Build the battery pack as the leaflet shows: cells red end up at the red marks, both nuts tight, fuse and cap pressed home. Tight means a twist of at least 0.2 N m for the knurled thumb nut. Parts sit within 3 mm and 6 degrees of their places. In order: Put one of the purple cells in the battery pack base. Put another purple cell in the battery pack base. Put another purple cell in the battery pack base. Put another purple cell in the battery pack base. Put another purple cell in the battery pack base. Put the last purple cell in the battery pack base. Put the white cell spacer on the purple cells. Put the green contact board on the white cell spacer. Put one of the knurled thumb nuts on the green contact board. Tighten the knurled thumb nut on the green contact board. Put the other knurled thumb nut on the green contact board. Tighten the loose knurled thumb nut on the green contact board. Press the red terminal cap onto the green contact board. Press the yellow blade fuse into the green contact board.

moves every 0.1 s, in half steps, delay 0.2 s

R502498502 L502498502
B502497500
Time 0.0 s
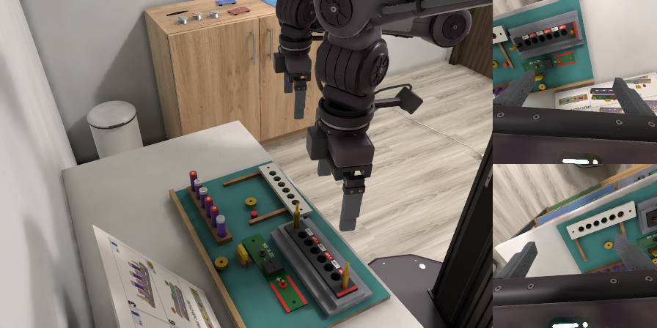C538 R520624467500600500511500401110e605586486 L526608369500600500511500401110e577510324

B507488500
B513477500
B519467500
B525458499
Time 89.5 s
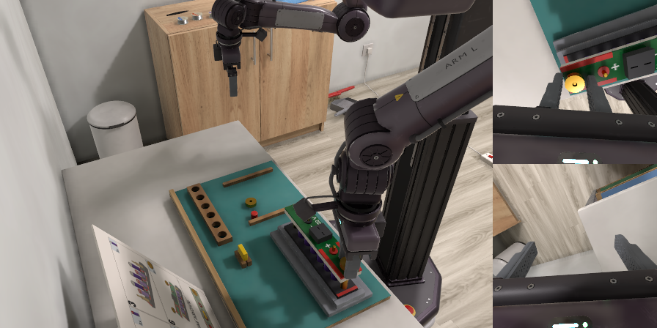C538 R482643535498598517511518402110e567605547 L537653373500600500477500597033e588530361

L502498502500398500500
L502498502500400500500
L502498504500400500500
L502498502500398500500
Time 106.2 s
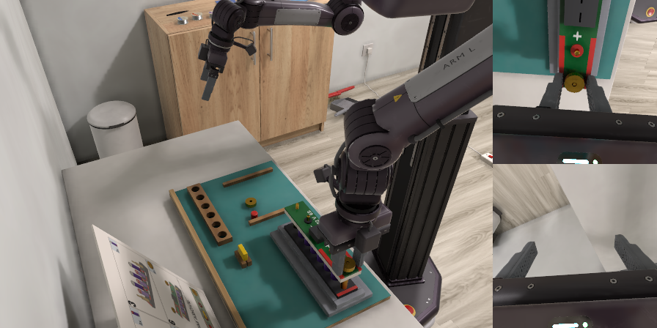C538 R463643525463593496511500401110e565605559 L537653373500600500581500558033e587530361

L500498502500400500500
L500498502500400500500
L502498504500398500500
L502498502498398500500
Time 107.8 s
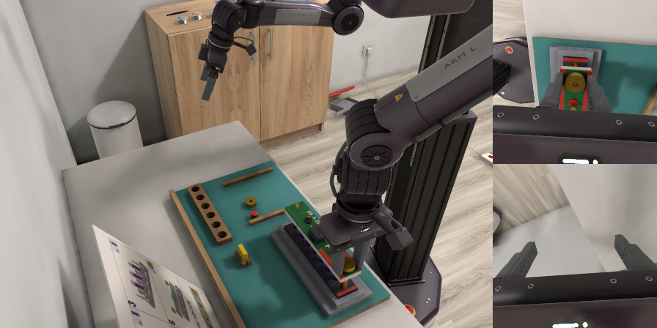C538 R463643525463593496511500401110e565605559 L537653373500600500419500441033e587529361

L502498502500400500500
L502498502500398500500
L502498502500398500500
L502498502500398500500
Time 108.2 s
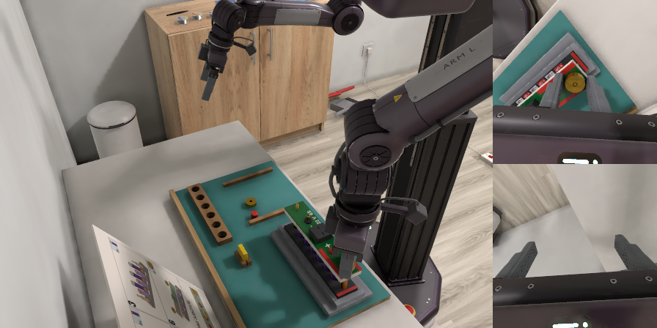C538 R463643525463593496511500401110e565605559 L537653373500600501483501401033e587529361

L502498502500398500500
L502498502500400500500
L502498502500406500500
L502498502500442500500
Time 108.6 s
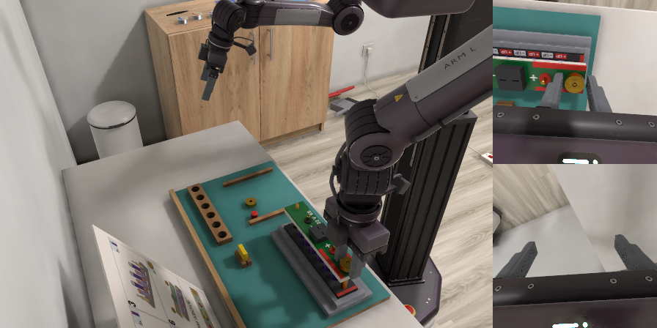C538 R463643525463593496511500401110e565605559 L537653373500600500558500419033e587529361

L500498502500482500500
hold
L502500504500500500467
hold
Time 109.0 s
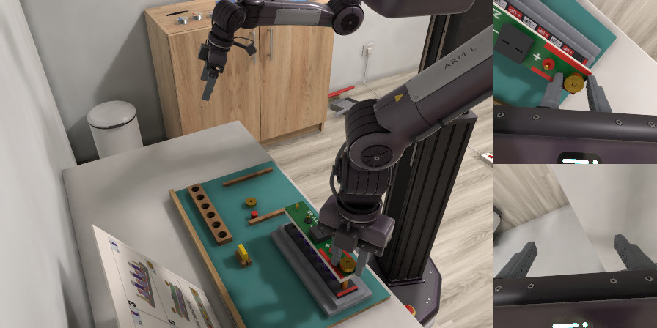C538 R463643525463593496511500401110e565605559 L537653373500600501583500444033e587529361

L502498502
hold
hold
L502498502
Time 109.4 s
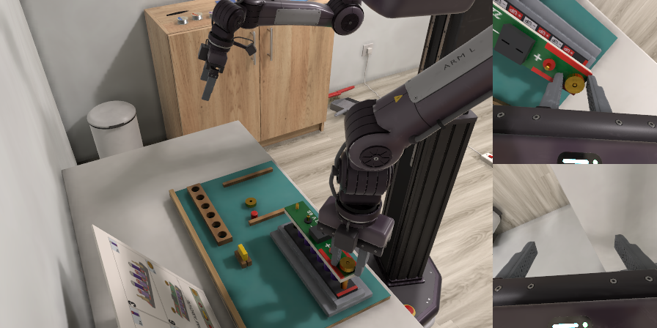C538 R463643525463593496511500401110e565605559 L537653373500600501583500444032e587530361

L502498502500508500500
L502498502500544500500
L502498502500582500500
L502498502500598500500
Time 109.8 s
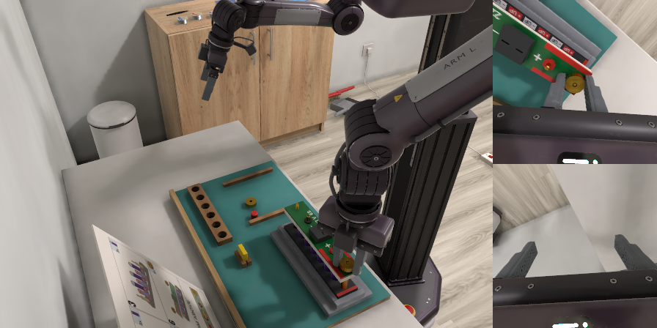C538 R463643525463593496511500401110e565605559 L537653373500600501579500438026e587530361

L502498502500600500500
L502498502500602502500
L502498502500602502500
L502498502500602500500
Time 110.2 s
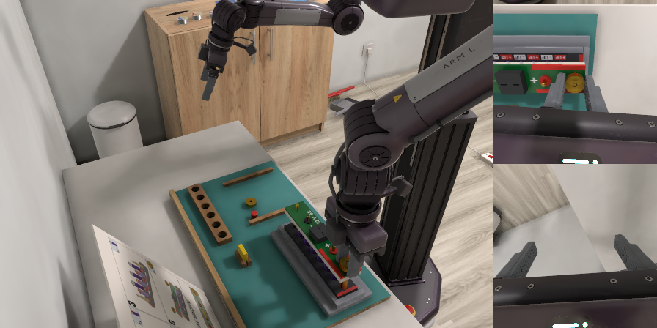C538 R463643525463593496511500401110e565605559 L537653373500600500516500401026e587529361

L502498502500600500500
L502498504500600500500
L502498504500602500500
L502498504500602502500
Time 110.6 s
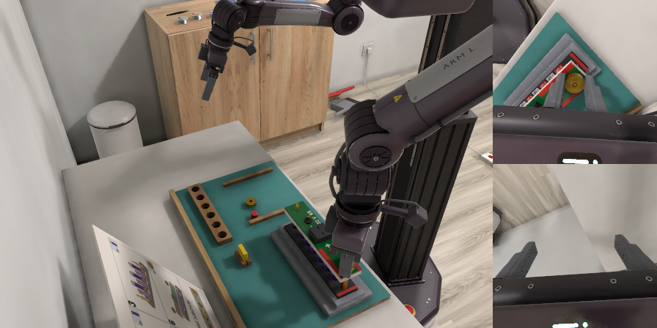C538 R463643525463593496511500401110e565605559 L537653373500600500442501419026e587530361

L502498504500602502500
L502498504500602500500
L502498504500602500500
L502498504500600502500
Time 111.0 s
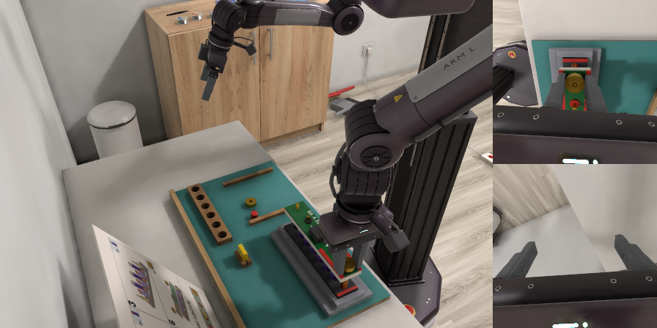C538 R463643525463593496511500401110e565605559 L537653373500600500401500484026e587529361

L502498504500602502500
L502498502500602500500
L502498502500602500500
L502498502500602500500
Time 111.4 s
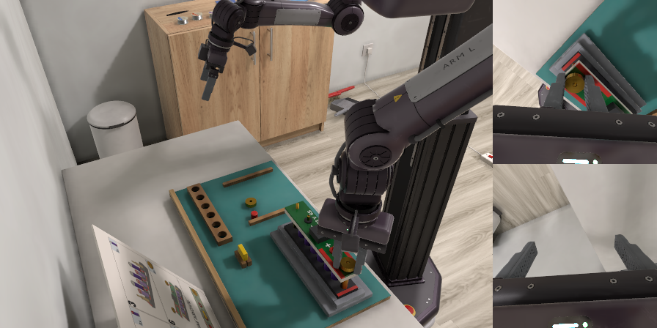C538 R463643525463593496511500401110e565605559 L537653373500600500419500558026e587529361

L502498502500602500500
L500498502500602502500
L500498502500596502500
L500498502500560500500
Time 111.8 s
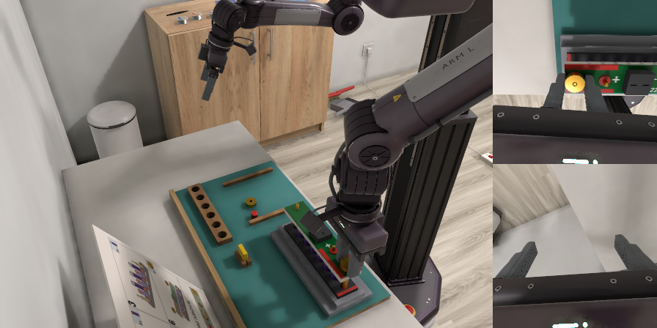C538 R463643525463593496511500401110e565605559 L537653373500600500484500599025e587529361

hold
hold
hold
L502498504500502500512
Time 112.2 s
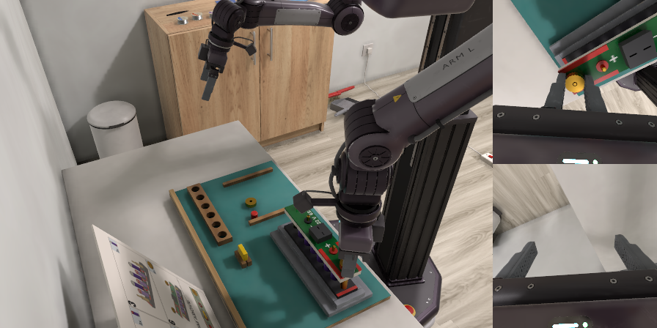C538 R463643525463593496511500401110e565605559 L537654373500600500518500598025e587529361

hold
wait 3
L502498502500502500500
L502488500
L502472500500498500500
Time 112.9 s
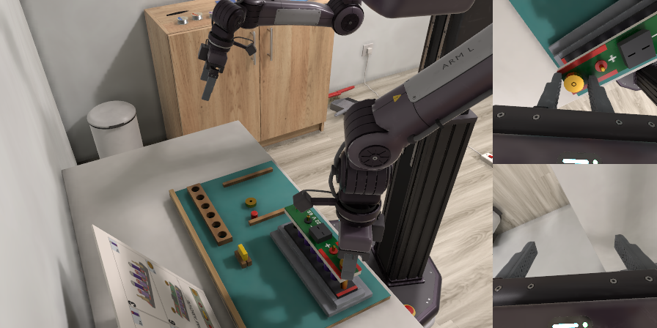C538 R463643525463593496511500401110e565605559 L537653373500600500519500598037e587529361

L495460510500490500500
L486456527500476500500
L471468548500464500500
L459490569500456500500
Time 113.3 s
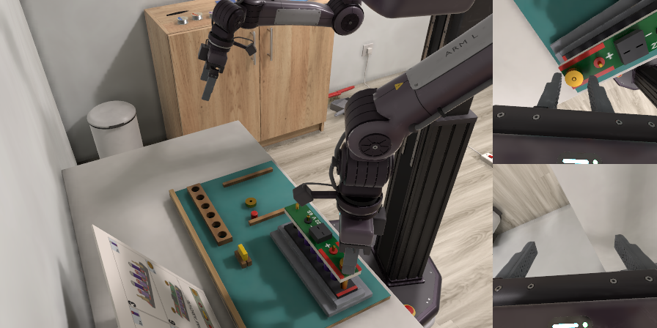C538 R463643525463593496511500401110e565605559 L536647375500600501513499599037e587525361

L449502582500452500500
L448506584498452500500
L448506586498450500500
L448504586500450500500
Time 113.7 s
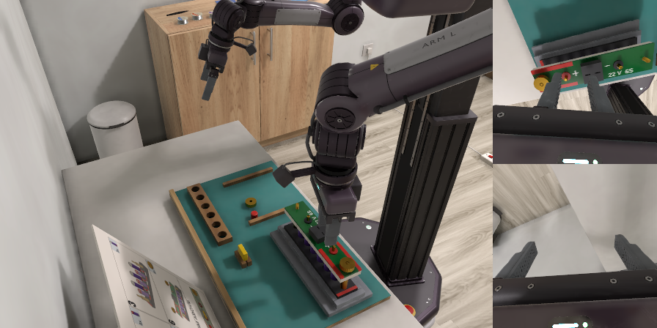C538 R463643525463593496511500401110e565605559 L526645390500600501479499598037e583542362

L448504586500450500500e436586532
L448506588500450500500e422566535
L446506586500450500500e412546538
L448504584498450500500e409530540
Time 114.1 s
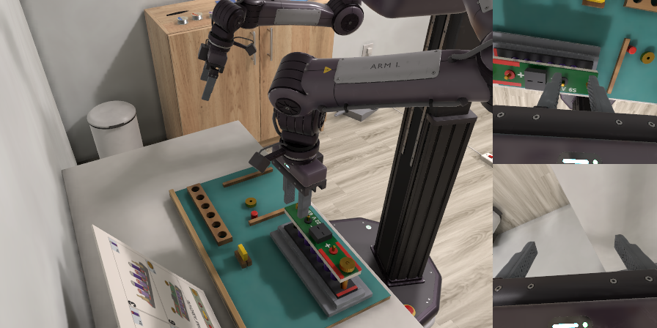C538 R463643525463593496511500401110e565605559 L514647409500600500444499583037e569561368

L450510584498450500500e409520544
L451522582500450500500e411514550
L457540573500450500500e423510549
L468560556500452500500e445516546
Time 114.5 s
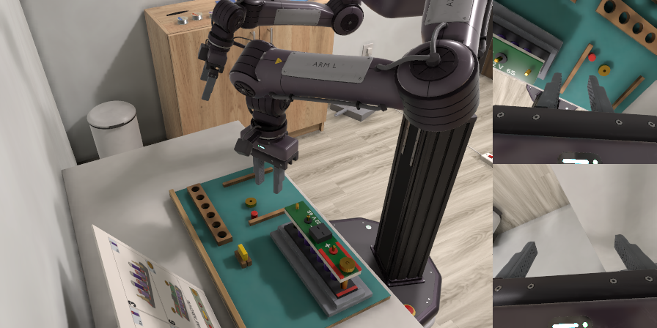C538 R463643525463593496511500401110e565605559 L501649427500600500417500556037e549566378

L480568535500456502500e471526540
L491562517500466502500
L500544504500478502500
L504526500
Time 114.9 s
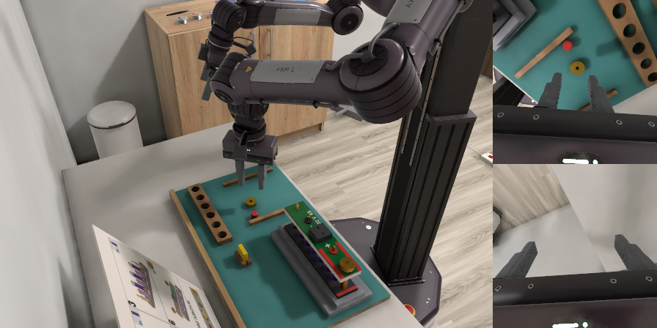C538 R463643525463593496511500401110e565604559 L494663438500600500403500524037e542570387

L502510502
hold
L502500502
L502500500
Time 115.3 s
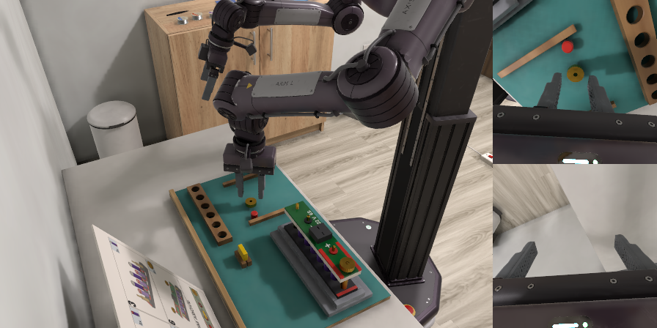C538 R463643525463593496511500401110e565604559 L494668438500600499401500517037e542572388

hold
L502504500
L500516500
L500526500502498498500
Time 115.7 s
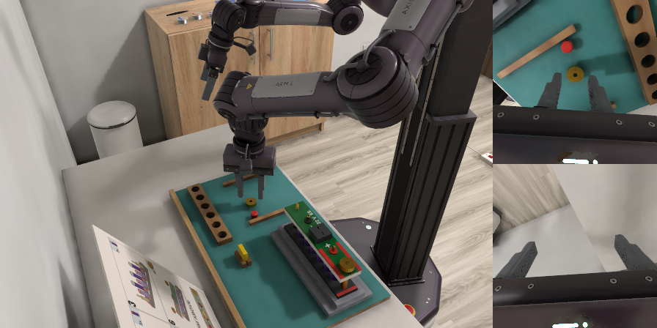C538 R463643525463593496511500401110e565604559 L494668438499600500401500517037e542572388

L502526500
L502520500
L502512502
L502504502500500502463
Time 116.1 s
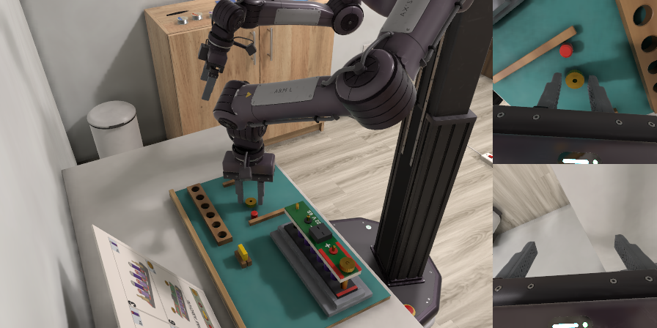C538 R463643525463593496511500401110e565604559 L494674438501600500401501516037e542574389

L502500500
hold
hold
hold
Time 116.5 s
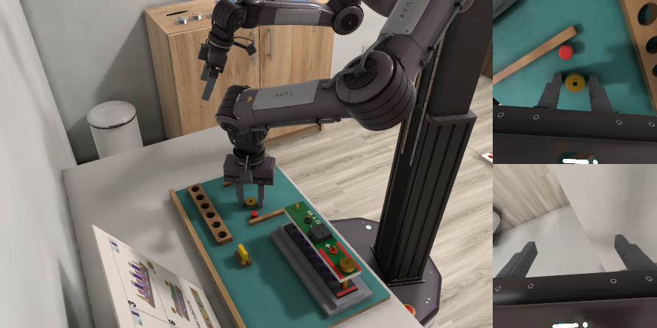C538 R463643525463593496511500401110e565604559 L494675438500600500401500516033e542574389

hold
L500490502
L500472502498496500500
L502456498498478500500
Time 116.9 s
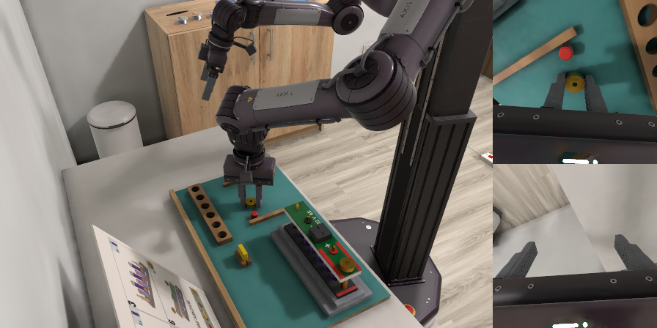C538 R463643525463593496511500401110e565604559 L494675438500600500401500516026e542574389

L506446496500450500500
L513444491500432500500
L519446485500426500500e510484477
L522452476500424500500e504462468
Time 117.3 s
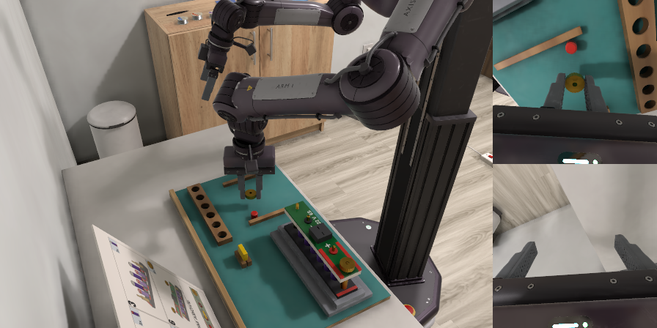C538 R463643525463593496511500401110e565604559 L495665437500600500401500490026e545572386

L528460470500426498500e508458465
L534466466502426498500e518460465
L536470465502424500500e528466464
L536470463500424500500
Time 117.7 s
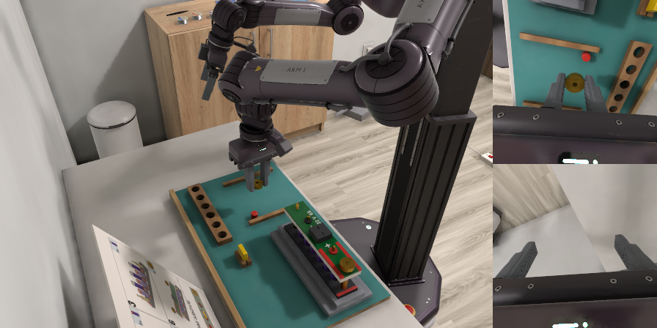C538 R463643525463593496511500401110e565605559 L500655431500600500422500437026e548564378

L538472463500426498500
L538472463500426500500
L536472463500426500500
L536472463500426500500
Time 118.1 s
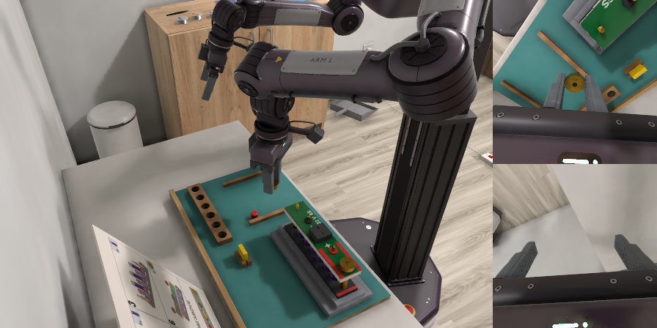C538 R463643525463593496511500401110e565605559 L508649423500600500469500405026e558558370

L538474465500426500500
L534488470500428500500
L524514476500432498500
L517526485500450498500
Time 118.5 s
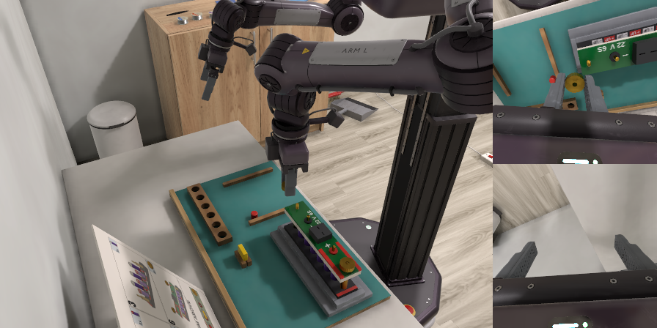C538 R463643525463593496511500401110e565605559 L516643415500600500526500404026e568552365

L506520496500478500500
L502512502
hold
hold
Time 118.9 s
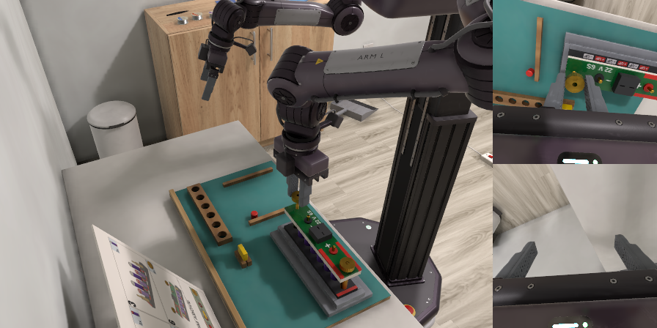C538 R463643525463593496511500401110e565605559 L518648412500600500554500416026e569553365

hold
hold
L502502502
L502508502
L502512502
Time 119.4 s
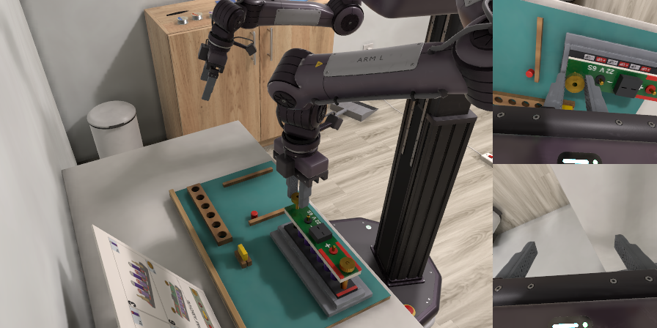C538 R463643525463593496511500401110e565605559 L519649412500600500553500415026e569553365

L502512502
L502512502
L500512502498506502500
L502506500498542502500
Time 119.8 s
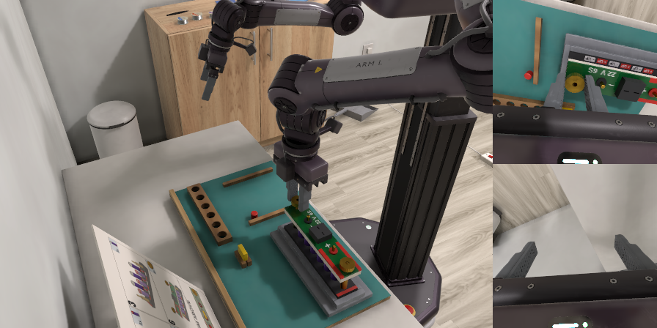C538 R463643525463593496511500401110e565605559 L519652412500600500553500415026e569554366

L502502500500582500500e492494501
L502502500500600498500
L502502500500602500500
L502502502500604500500
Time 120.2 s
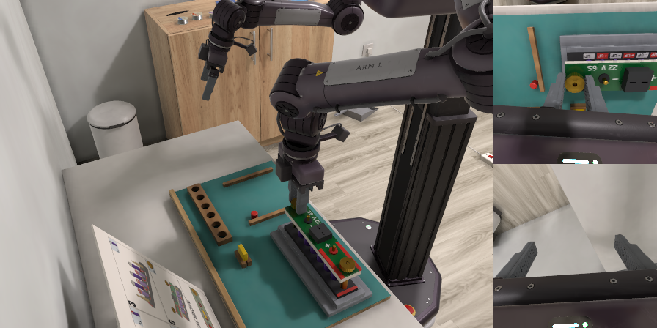C538 R463643525463593496511500401110e565604559 L519652412500600500514500401026e568553366

L502502502500604500500
L502502502500602500500
L502502502500602500500
L502502502500604500500
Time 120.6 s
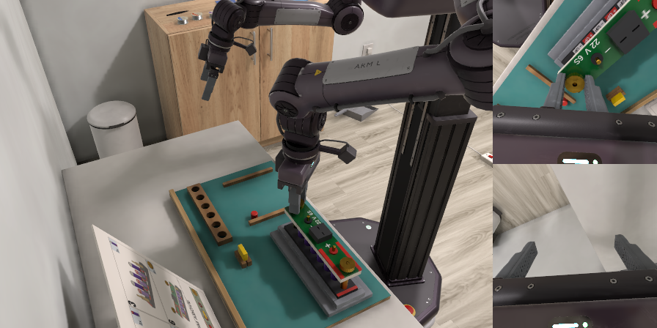C538 R463643525463593496511500401110e565604559 L519652412500600500439500420026e568552365

L502502502498604500500e490496501
L502502502500604500500
L502502502500602500500
L502502502500602500500
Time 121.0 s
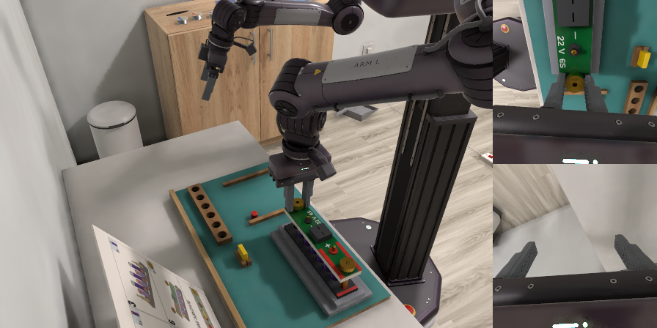C538 R463643525463593496511500401110e565604559 L518652412500600500401500487026e567551365

L502502502500604500500
L502502502500604500500
L502502502500604500500
L502502502500604500500e490494501
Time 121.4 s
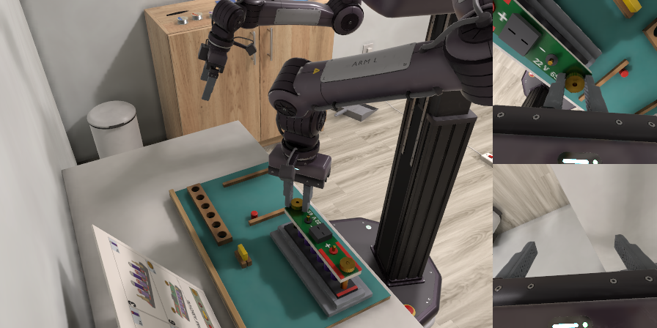C538 R463643525463593496511500401110e565604559 L518652412500600500421500561026e566550365

L502502502500604500500
L502502502500602500500
L502502502500602500500
L502502502500604500500
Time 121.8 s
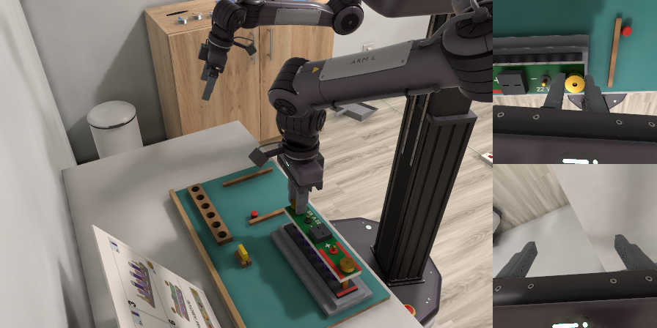C538 R463643525463593496511500401110e565604559 L518653412500600500487500599026e565549365

L502502502500604500500
L502502502500604500500
L502502502500604500500
L502502502500602500500
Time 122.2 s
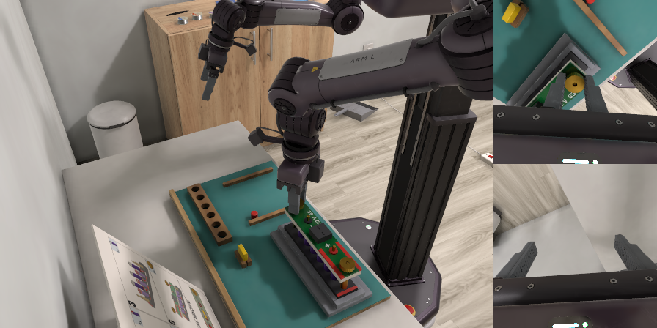C538 R463643525463593496511500401110e565604559 L518653412500600500561500579026e565549365

L502502502500602500500e490494501
L502502502500604500500
L502502500500596500500
L502502500500560500500
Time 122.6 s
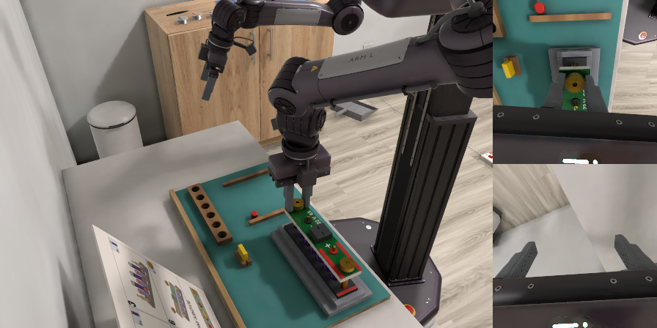C538 R463643525463593496511500401110e565605559 L518653412500600500599500512026e564547365

hold
hold
hold
L502502502500502500510
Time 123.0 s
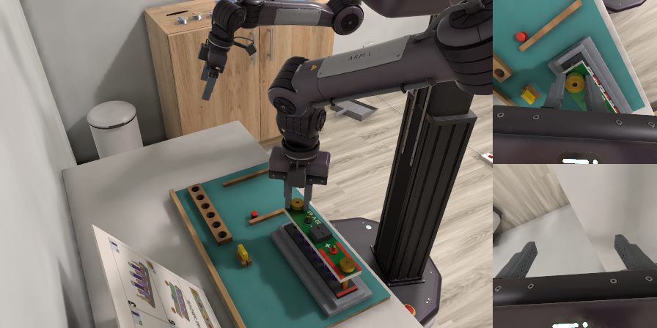C538 R463643525463593496511500401110e565605559 L518653412500600500597500476026e563547365

L502502502500502500507
hold
hold
hold
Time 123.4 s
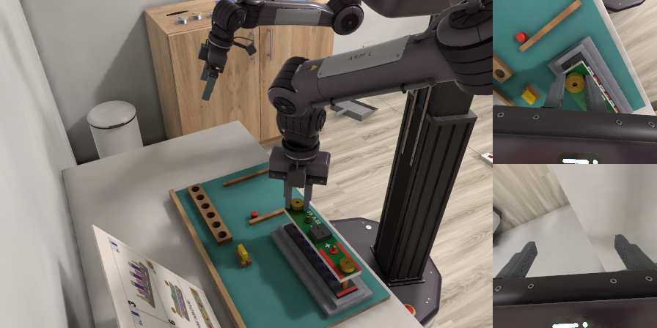C538 R463643525463593496511500401110e565605559 L518653412500600500597500475036e563547365

hold
L502496502500476500500
L502498502500434500500
L502498502500406500500
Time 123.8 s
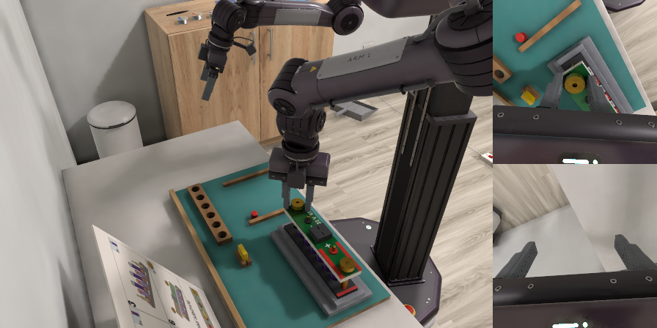C538 R463643525463593496511500401110e565605559 L518653412500600500599500483033e564547365

L502498500498400500500
L502498500498400500500
L500498502500398502500e498498500
L500498502500398502500
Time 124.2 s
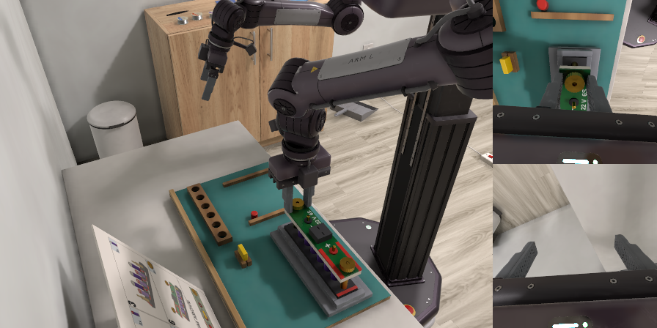C538 R463643525463593496511500401110e565605559 L519653412501600500584500554033e564549365

L502498502500398500500
L504500502500398500500
L500498502500398500500
L502498502500400500500
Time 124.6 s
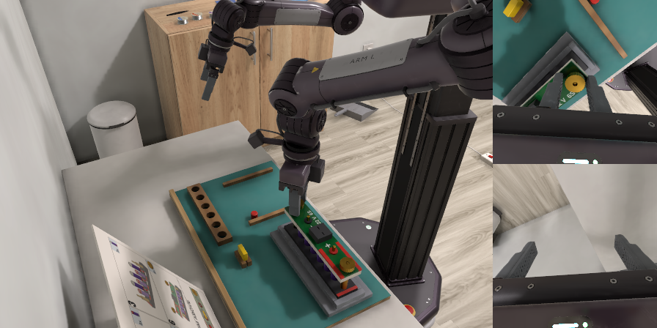C538 R463643525463593496511500401110e565605559 L519653412500600500520500598033e565549365

L500498502500400500500
L502498502498398500500
L502498502498398500500
L502498504500398500500
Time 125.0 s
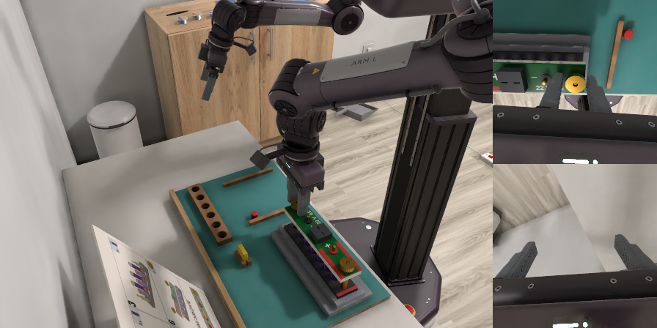C538 R463643525463593496511500401110e565604559 L518653412500600500446500584033e566550365

L502498502500398500500
L502500502500400500500e498502500
L500498502500398500500
L500498502500398500500
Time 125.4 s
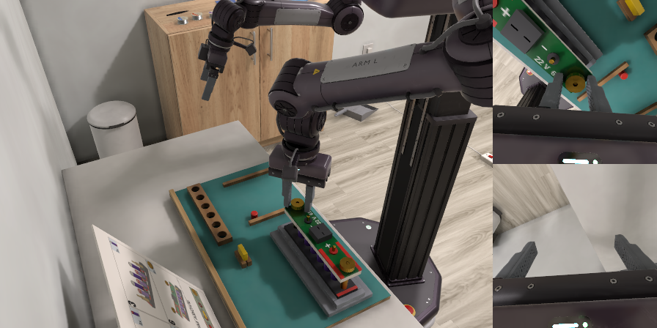C538 R463643525463593496511500401110e565605559 L519653412500600500402500521033e567551365

L502498502500398500500
L504498502500398500500
L502498502500398500500
L502498502500400500500
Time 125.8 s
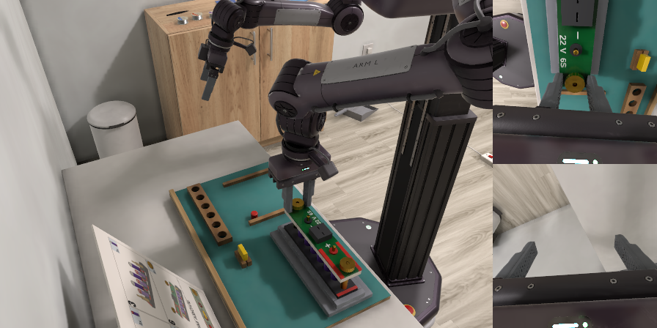C538 R463643525463593496511500401110e565605559 L519653412500600500416500445033e568552365

L502498502498400500500
L500498502498398500500e496502500
L502500502500398500500
L502498500500400500500
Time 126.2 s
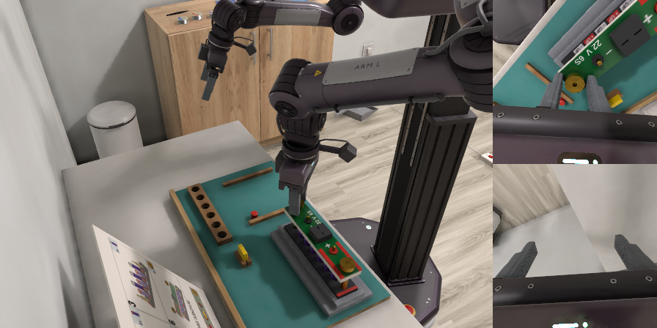C538 R463643525463593496511500401110e565605559 L519653412500600500480500402033e568553366

L502498502500398500500
L502498502500422500500
L502498502500464500500
hold
